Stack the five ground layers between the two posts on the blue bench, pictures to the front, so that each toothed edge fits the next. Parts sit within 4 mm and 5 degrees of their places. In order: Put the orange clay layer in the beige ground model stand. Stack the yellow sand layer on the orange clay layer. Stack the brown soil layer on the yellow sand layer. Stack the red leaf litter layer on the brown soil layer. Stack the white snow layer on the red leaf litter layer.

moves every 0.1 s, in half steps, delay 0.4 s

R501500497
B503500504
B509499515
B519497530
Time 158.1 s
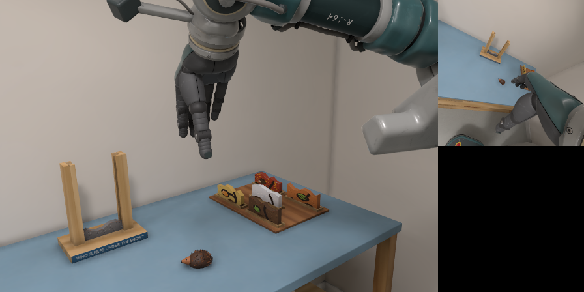C516 R490532382500600500473500596096t515488623i521606624m504606625r487607622l472604602e576508372

B529496546
B538496558
B545496568
B549495574
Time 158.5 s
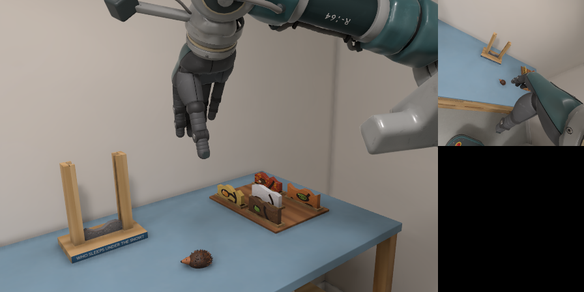C516 R488532381500600500471500596096t515488623i521606624m504606625r487607622l472604602e575508373

R497500499 B550495577
B549496577
B546496573
B542496566
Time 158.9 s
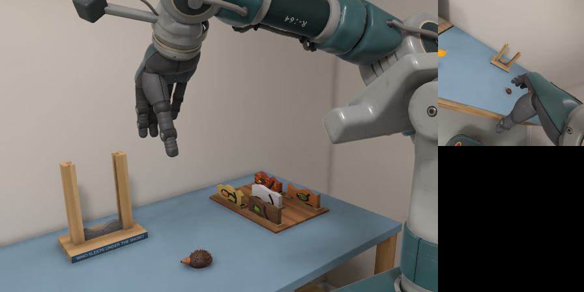C516 R475532384500600500455500589096t515488623i521606624m504606625r487607622l472604602e563508388

B536496556
B528497544
B519498530
B509499514
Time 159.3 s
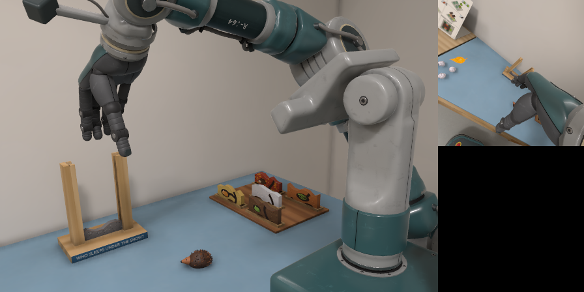C516 R457533383500600500437500578096t515488623i521606624m504606625r487607622l472604602e543508407

hold
hold
hold
hold
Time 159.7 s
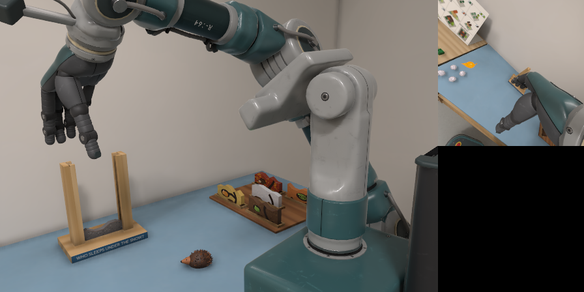C516 R448533381500600500428500570096t515488623i521606624m504606625r487607622l472604602e528508415

hold
hold
hold
hold
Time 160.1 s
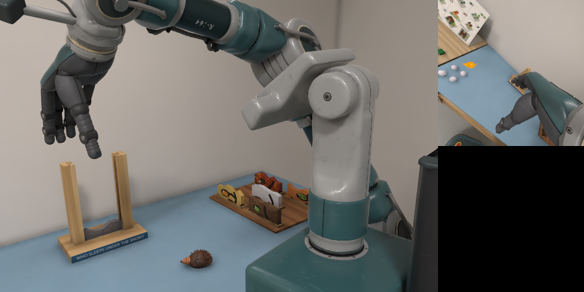C516 R448532380500600500428500570096t515488623i521606624m504606625r487607622l472604602e528508415

hold
Ri501500500m501500500r500484501l500495502
Ri502500500r500456492l502471507
Ri502500500m502500500r502438465l506442491
Rr503453448l507442463
Rr502479458l505468455
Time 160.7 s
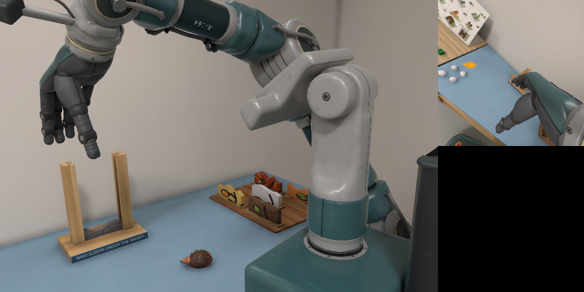C516 R448532381500600500428500570096t515488623i521606624m504606625r487607622l472604602e527508416

Rl501493470
Rl500500490
R502500499t500501500i500495501m500498500r500501496l500500494
R514508516500502500500t500507501i500490501m500493500
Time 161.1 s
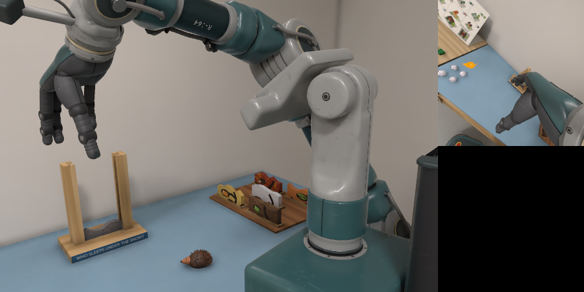C516 R448532381500600500428500570096t515488623i523605624m506606625r489543589l478546593e527508416

R530516539500506500500t500511501i501486501m500488500
R556526571500510500500t500514501i501488500m500488500
R575536594500512500500t500513500i500489500m500488500
R586542609502514499500t500512500i500489500m500488500e585512593
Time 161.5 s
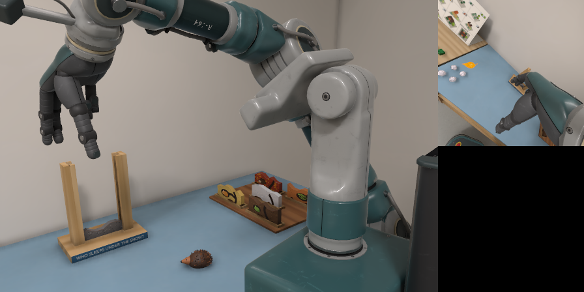C516 R448532381500600500428500570096t515488623i523604625m506606625r490540569l479538562e527508416

R586544610502516499500t500513500i500488500m500488500e589518587
R585544607501516497500t500513500i500489500m500488500e589526581
R582544606501514497500t500510500i500495500m500490500e587536577
R582544606501514497500t500503500i500497500m500495500e589542572
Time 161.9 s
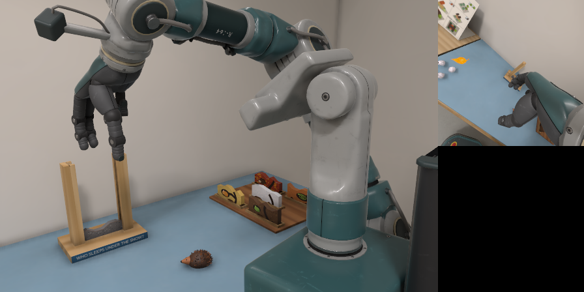C516 R457538394499600500432500574072t515503624i524588625m506592625r490540566l478539559e537508429

R582542606502516499500t500502500m500497500e593550566
R582542606502518499500t500504499i500496499m500497499r500500499e591556558
R582542606503520497500t499500500i500499500m500499500e590560550
R582544606503524497500t500501500e585562543
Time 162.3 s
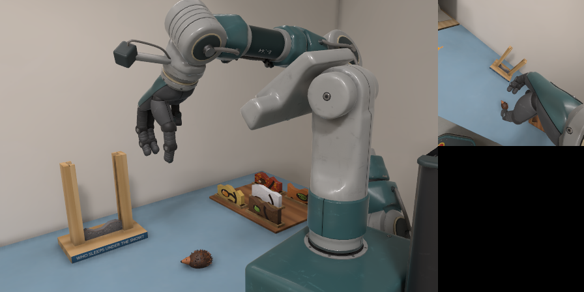C516 R475547417500600500441500581043t515518624i524575626m506577625r490540566l478539559e555514447

R582544606503528497500t500499500e582566536
R582544606503534497500e578568529
R582542606503538497500e571568523
R582542606503542497500e565566517
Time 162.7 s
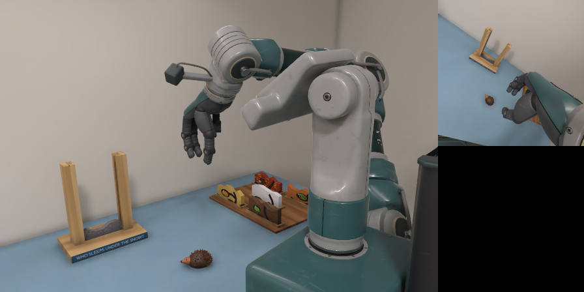C516 R491556440500600501451500587037t515521624i524572625m506573625r490540566l478539559e574525459

R583542608503546497500e557566514
R583542608503552497500e548562509
R581542608502556495500e540552506
R581542608504558494500e535538500
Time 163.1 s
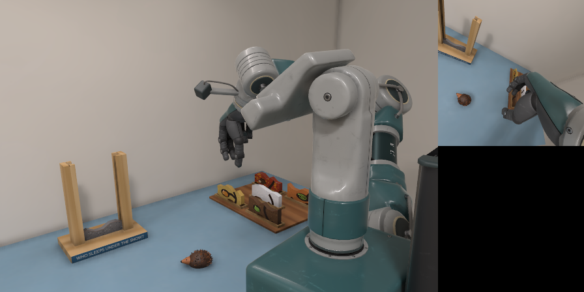C516 R508565463502600501472499596038t515520624i524573626m506574625r490540566l478539559e590539465

R581542608504558494500e532526494
R583540608502560495500e524518494
R582540610502560495500e512512497
R582540610502560495500e502512504
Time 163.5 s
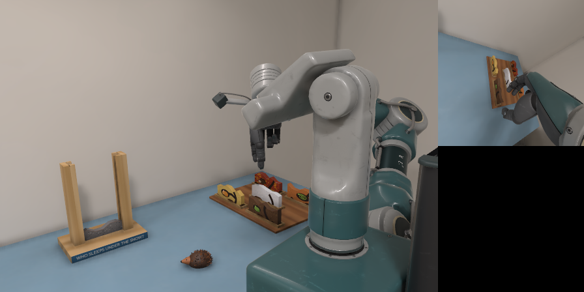C516 R525574486505600500507499600038t515520624i524573626m506574625r490540566l478539559e600551468

R582540610502560495500e491512510
R575544600502554495500e484522518
R565550587502546495500
R545552557503532497500
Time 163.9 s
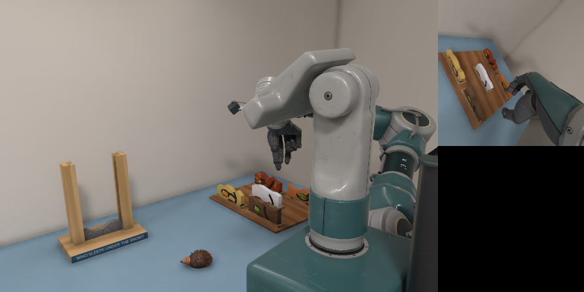C516 R542583508508600498546498589038t515520624i524573626m506574625r490540566l478539559e605555467

R522548530504516498500
R506534508
R500518500502502499500
R499504498
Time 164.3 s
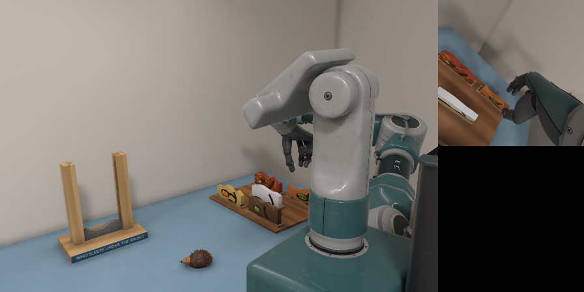C516 R557593529510599493576497565038t515520624i524573626m506574625r490540566l478539559e602559470

hold
hold
hold
hold
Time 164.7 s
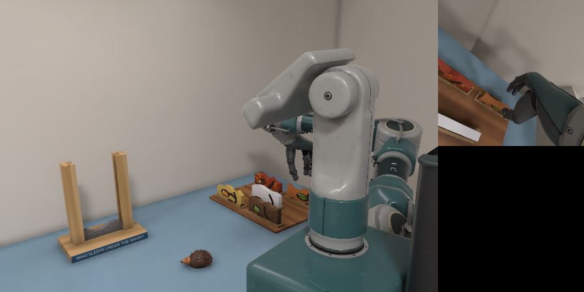C516 R560601533510599494580496559038t515520624i524573626m506574625r490540566l478539559e602561471

hold
R500496496
R499496494
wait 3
R502522495t500503500i500495500m500496500
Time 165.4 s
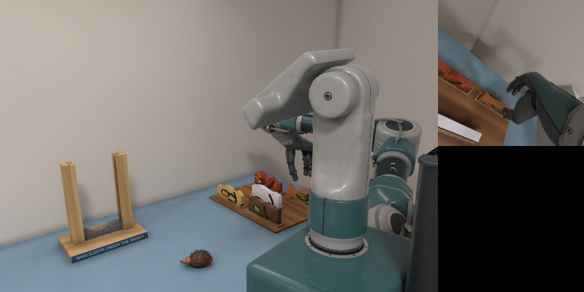C516 R560601533510599494580495559038t515520624i524573626m506574625r490540566l478539559e602561471

R506546493501502502500t500504500i500494500m500495500
R506562493i500494500m500495500
R502558495t500504501i500494500m500495500e506530504
R498546496i500494500m500495500
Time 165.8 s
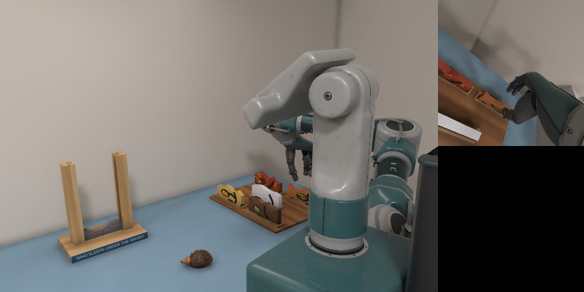C516 R560601533510599494580495559038t515520624i524573626m506574625r490540566l478539559e602561471

R499532498t500504500i500494500m500495500
R499516498t500506500i500494500m500495500
R501506497t500506500i500494500m500495500
Rt500505500i500494500m500495500e501510502
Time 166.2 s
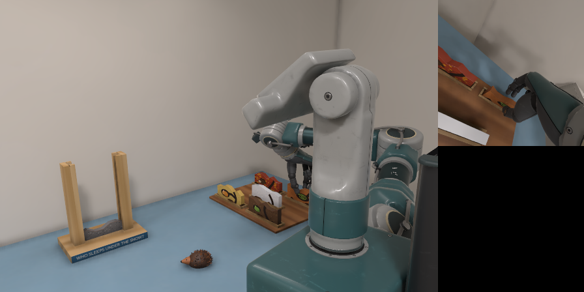C516 R561613532509599494581496558026t515525625i524565626m506567625r490540566l478539559e604566471

Rt500506500i500493500m500495500
Rt500501499i500499499m500495500
Rm500495500
Rt500507498i498494498m500499499
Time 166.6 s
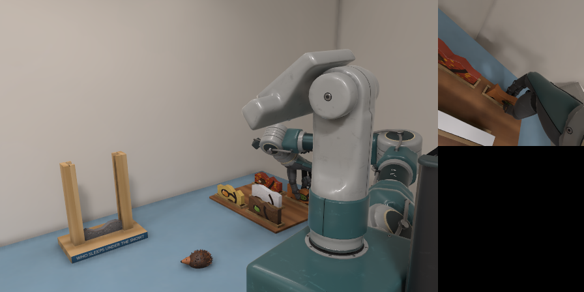C516 R561617532509599494581496558014t515531625i524558626m506561625r490540566l478539559e604568471

Rt501513497i498492498m500498498r500500498l501501498
Rr500500497
Ri499492498m500496498r500500497l501501497
R498494496r500500497
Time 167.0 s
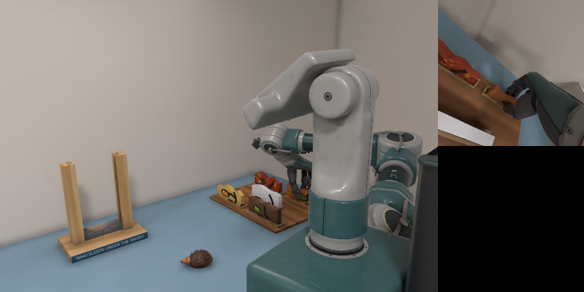C516 R561617532509599494581496558012t515530625i524557626m506556626r490540566l478539559e604569471

R498470496500494500500r500500497l500500498
R496440495500486500500r500500497l500500498
R475406489500476500500
R448392482500468500500r500501497l500501498
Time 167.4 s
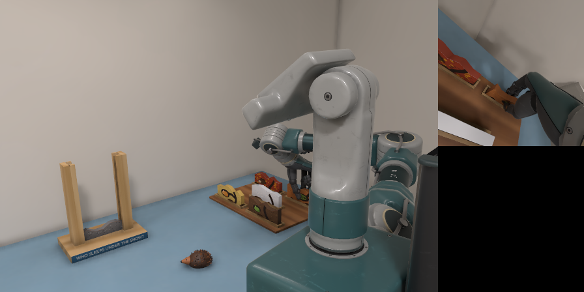C516 R561617532509599494581496558010t515532625i525556627m506557625r490540563l479540557e604569471

R412402469500462500500
R386424461500460500500
R373438456500460500500r500501498l500501498
R373442456500462500500e433444508
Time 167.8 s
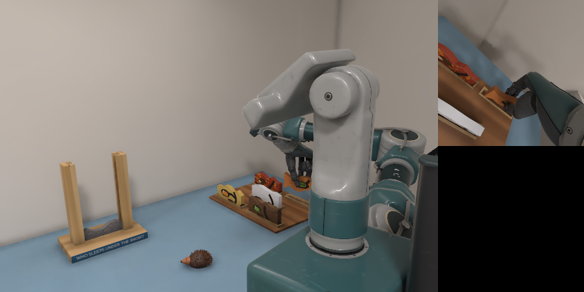C516 R558603531510599495573496568010t515532625i525555627m506557625r490540560l479540554e604567471

R375444455500462500500e430444505
R373442456501462502500e426448502
R373444456501462502500e423454499
R373444456501462502500
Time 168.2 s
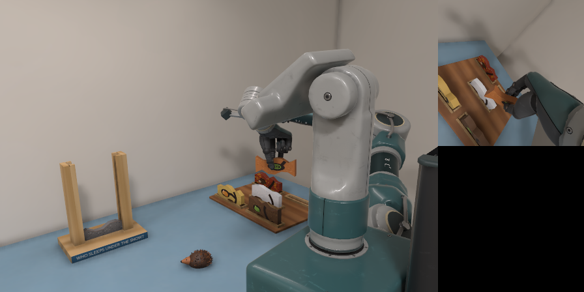C516 R535588523511599498552496585010t515532625i525555627m506557625r490542557l478541552e595557473

R373442456500462500500
R375442455500462500500
R373444456501462502500
R373448456499462503500t503511498r500501500
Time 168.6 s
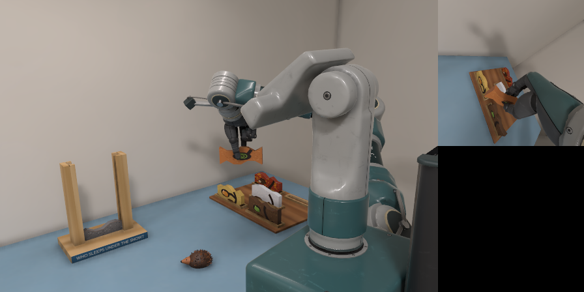C516 R509577515511599501527496596010t514532625i525555627m506557625r490542556l478542551e579546473

R372452454501462502500
R370458453500460500500
R368466454500460500500
R366474455501462502500
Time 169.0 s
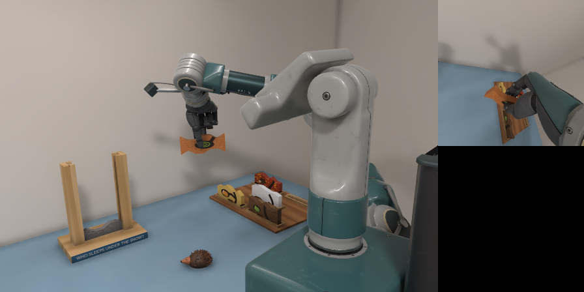C516 R483565506511599504500496600010t514532625i525555627m506557625r490542556l478542551e561538470

R365484453501464502500
R365492453501464502500
R375500455501466502500
R389504462501470502500
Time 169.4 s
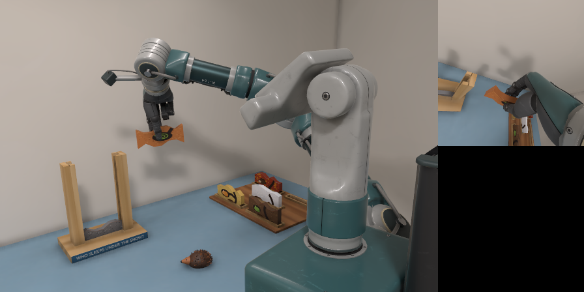C516 R455557496510599506473497596010t515532625i525555627m506557625r490543556l478542551e541534464

R417508471501478502500
R443512480501484502500
R471510489
R491506495
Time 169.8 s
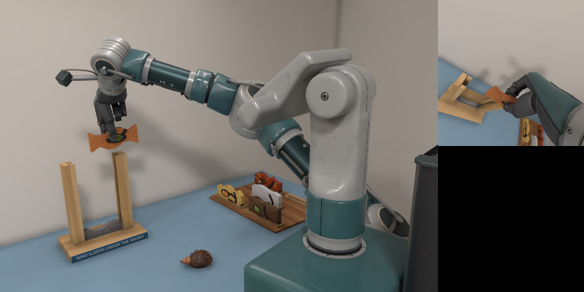C516 R429556487508599508450497586010t515532625i525555627m506557625r490543556l478542551e519536453

R501504497
hold
hold
hold
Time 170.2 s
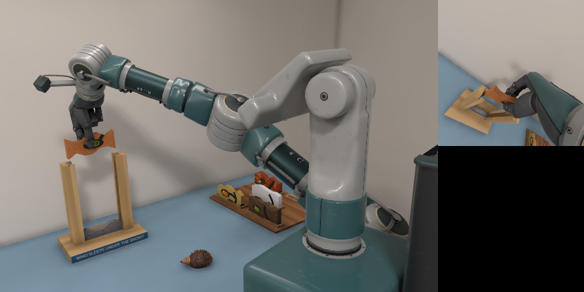C516 R418558484506599509442497581010t515532625i525555627m506557625r490543556l478542551e507540445

hold
hold
hold
R503500497
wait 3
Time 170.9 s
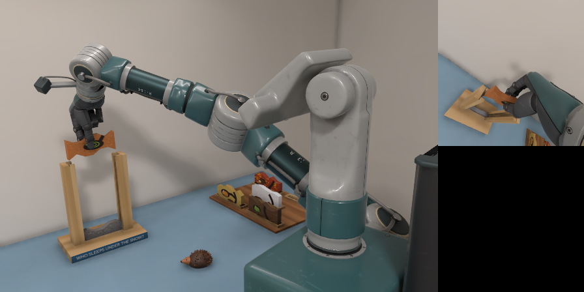C516 R418559484506599509442496581010t515532625i525555627m506557625r490543556l478542551e507540446

R503504497500508500500t503511496
R505506498498514501500
R505508496
R503508497498504501500
R503510497
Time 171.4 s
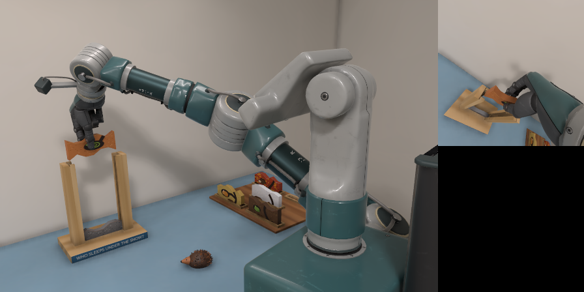C516 R418559484506599509442496581010t515532625i525555627m506557625r490543556l478542551e508540446

R501514497
R501516497
R501518497
R500512496
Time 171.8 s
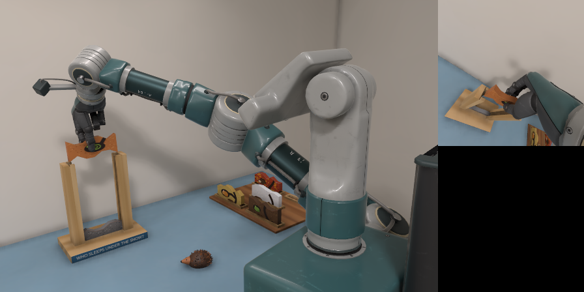C516 R419561484506600507447497585010t515532625i525555627m506557625r490543556l478542551e507541446

R500506496
R500502496
hold
hold
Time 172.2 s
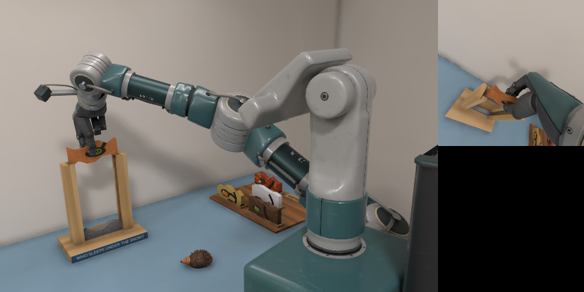C516 R419564484506600507447497585010t515532625i525555627m506557625r490543556l478542551e509542449

hold
R503522497
R503550497
R501580497501500502500
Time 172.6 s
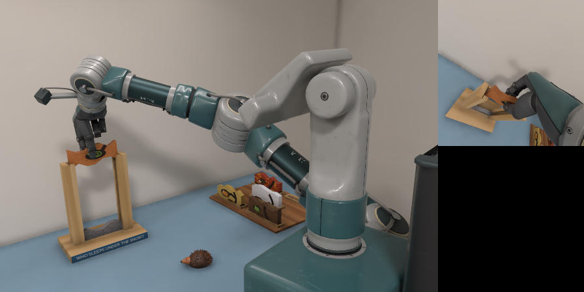C516 R419565484506600507447497585010t515532625i525555627m506557625r490543556l478542551e509542449

R500594496e519526533
R500600496503500501500
R502598495503500501500
R500596496
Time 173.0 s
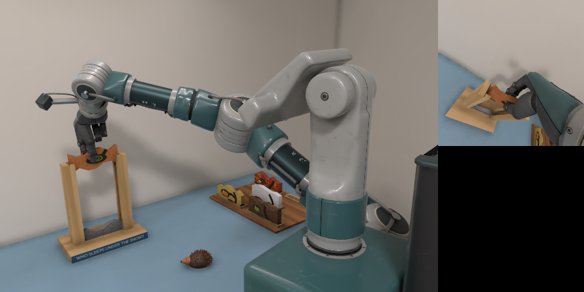C516 R419570484506600507447497585010t515532625i525555627m506557625r490543556l478542551e511543452

R501588497501498502500
R501574497
R503558497501500502500
R500540496
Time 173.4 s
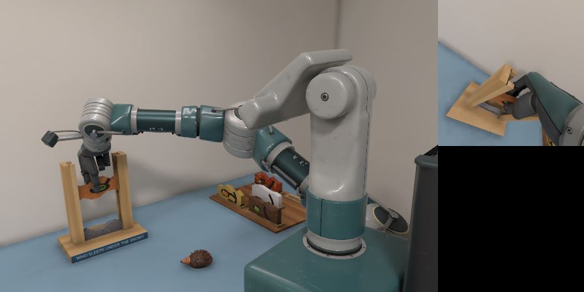C516 R419590484505600509447495585010t515532625i525555627m506557625r490543556l478542551e514549458

R501524497
R501512497
R501506497
hold
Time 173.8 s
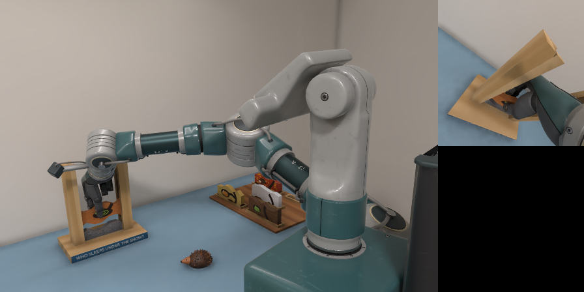C516 R419606484504600509447494585010t515532624i525555627m506557625r490543556l478542551e515555462

hold
Rt502505499i499496499m500498499
R501498497t501500500i500499500m500499500
Rt500499500i500501500m500501500
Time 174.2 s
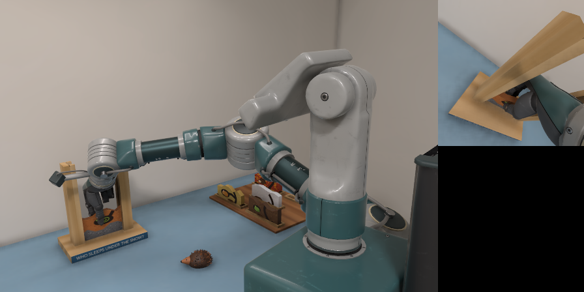C516 R419609484503600509447494585010t515532624i525555627m506557625r490543556l478542551e515556463

R499492498t500498500i500502500m500502500
R500470496t500498500i500503500m500503500
R503444492t500497500m500503500
R519422470500502500500t500493500i499513500m500508500r500499502l501498502
R539416441500504500500t500488500i500519500m500512500r500497504l500499503
R562434413502506499500t500492500i499514499m500511500r500498506l501498506
R578462404500508500500t500497500i499505499
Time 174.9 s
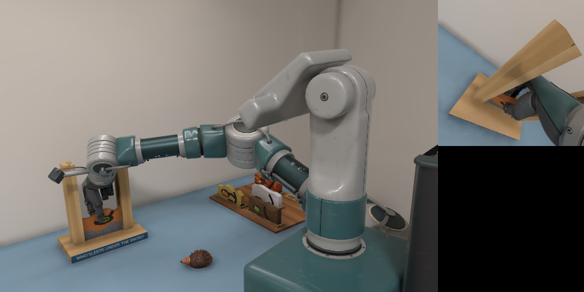C516 R419606484504600509447494585015t515529625i525559627m507560626r490543556l478542551e515556462

R596482444499516498500i499499499l500500503
R606486503499524498500r500500502l500500502
R607490558499528498500r500500502l500500502
R599494590499530498500r500500502
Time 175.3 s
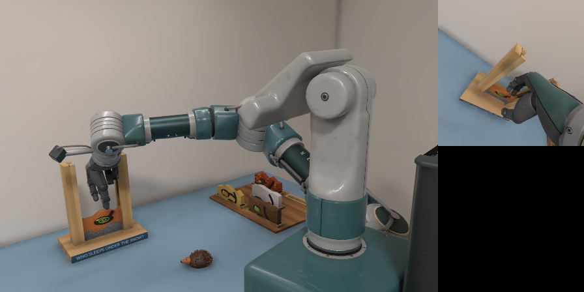C516 R429592471504599510450494586040t515519625i525575627m507572626r490540562l479540556e521546462

R594498603499534498500r500500502e571506527
R590498604499538498500e564506522
R592498604501542497500e556508517
R592502604501548497500
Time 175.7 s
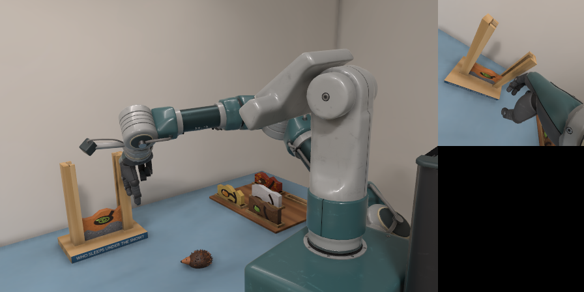C516 R449589474505600509464494593039t515520625i524574626m507574626r490540564l478539559e535541466

R592504604499554498500
R589508603499560498500
R587512602501564497500
R584514596501568497500
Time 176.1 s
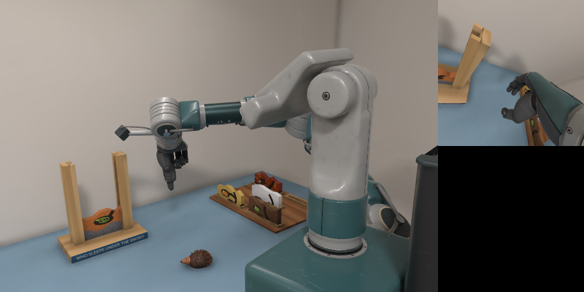C516 R468589496508599506491495599039t515520625i524574626m507574626r490540566l479539559e549542471

R582514591501570497500
R578516588499570498500
R571524580499564498500
R561532567501554497500
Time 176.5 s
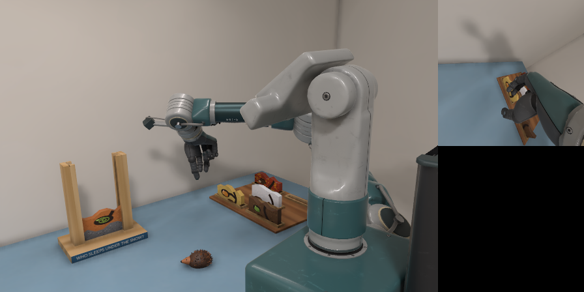C516 R486591518510599501534495594039t515520625i524574626m507574626r490540566l479539559e555546474

R538542542502534499500
R519546518502516499500
R508534503502506499500
R502516499
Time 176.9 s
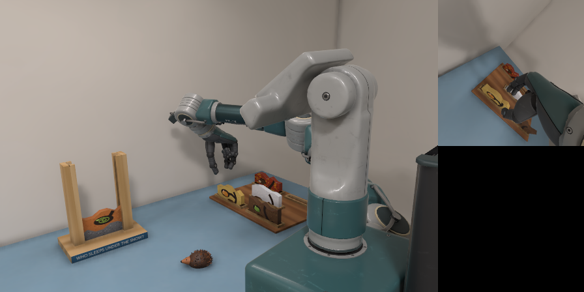C516 R502595536510599494573496568039t515520625i524574626m507574626r490540566l479539559e550551476

hold
hold
hold
R500520496t500504500i500495500m500496500
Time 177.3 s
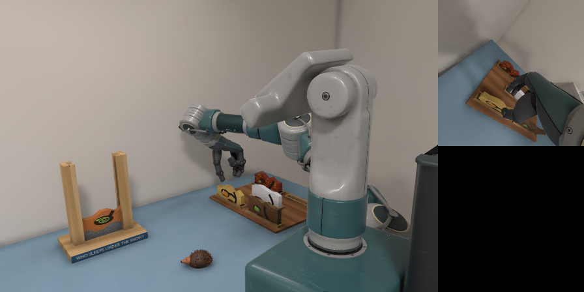C516 R505603540510599494581496559039t515520625i524574626m507574626r490540566l479539559e547557477

R500542496t500506500i500493500m500494500
R500554496t500506500i500493500m500494500
R501550497t500506500i500493500m500494500
R500538496t500505500i500493500m500494500
R501526497501500502500t500505500i500493500m500494500
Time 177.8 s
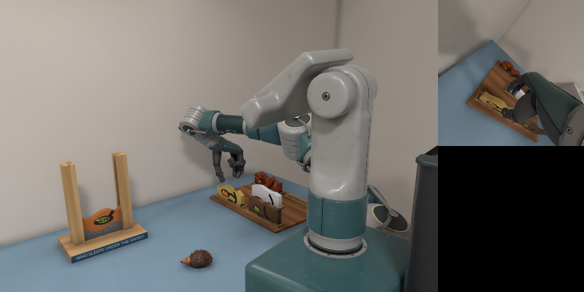C516 R505605540510599494581495559037t515520625i524573626m507573626r490540566l479539559e547557478

R499514498t499505499i500492499m500494499
R501506497t499505499i500492499m500494499
Rt500505500i500493500m500494500
Rt500499500i499499499
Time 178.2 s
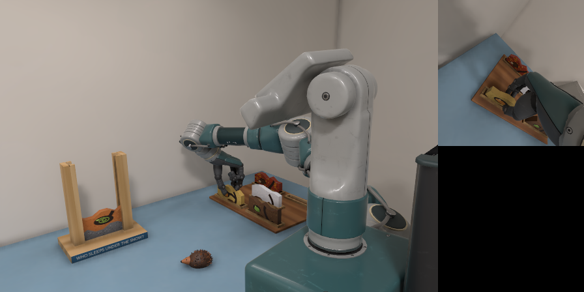C516 R505615540510599494581495559021t516528625i524563626m507565626r490540566l479539559e548562479

Rt500503499i498497498m500500499
Rt501509497i498495497m499499498r500500498l500500498
Rt501511497r500500497l501500497
Rt501509498m500497499
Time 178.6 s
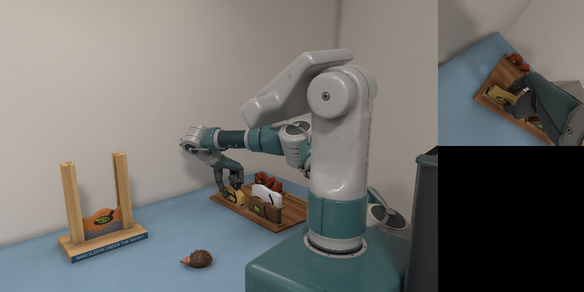C516 R505617540509599494581496559011t515531625i525557627m507558625r490540566l479539559e549563479

Rr500500497l501501498
Rr500500497l500500498
Rt500508498l500500498
Rr500500497l500500498
